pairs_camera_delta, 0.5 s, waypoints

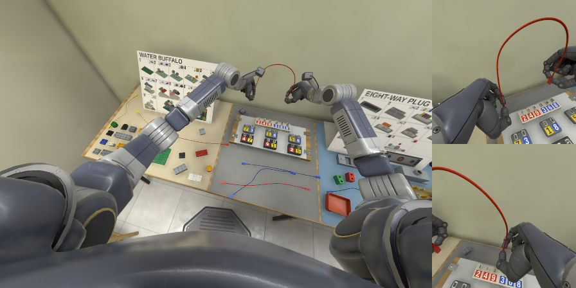R 323 -212 696, -45 22 87, 38 -83 40, 0, tips 19 35 107, 20 55 109, 6 45 63, -10 43 56, -22 42 51. L 175 -222 704, 46 52 72, -26 85 -45, 0, tips 18 -35 106, 19 -55 108, 7 -45 63, -10 -43 56, -22 -42 51. Base. Camera 731, 0 -49 -87

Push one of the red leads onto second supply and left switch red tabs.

R: position x=+3 y=+2 z=-2 rotation rx=+0.1 ry=-0.2 rz=+0.1 grip=-1 thumb thumb_x=+1 thumb_y=+7 thumb_z=-3 index index_x=+0 index_y=-7 index_z=-4 middle middle_x=+0 middle_y=-1 middle_z=+1 ring ring_x=+0 ring_y=+0 ring_z=+0 little little_x=+1 little_y=+0 little_z=+0 | L: position x=+3 y=+2 z=-3 rotation rx=+0.0 ry=+0.1 rz=+0.3 grip=-1 thumb thumb_x=+1 thumb_y=-4 thumb_z=-2 index index_x=+0 index_y=+5 index_z=-2 middle middle_x=+0 middle_y=+0 middle_z=+0 ring ring_x=+0 ring_y=+0 ring_z=+0 little little_x=+1 little_y=+1 little_z=+1 | base forward=+12 left=+25 turn_left=+1.7
